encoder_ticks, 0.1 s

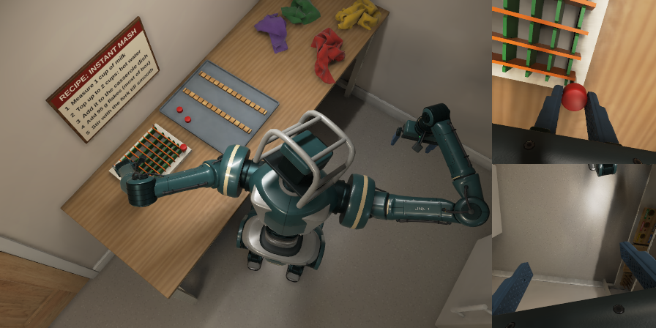R joints 7 115 17 117 124 -98 32, 313 -365 1161, 0 0 -100, 0 100 0, 110. L joints 53 141 -109 105 -66 45 -73, -19 619 890, -1 0 -100, -37 -93 1, 29. Torso joints 402. Base. Camera -414 -3 2379, 38 14 -91, 27 -96 -3
2122,3361,2243,3379,3455,933,2411,110,2653,3648,808,3241,1297,2555,1219,29,402,0,0,2048

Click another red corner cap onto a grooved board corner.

2122,3361,2243,3380,3455,933,2411,110,2654,3645,805,3241,1295,2552,1221,0,401,0,0,2048
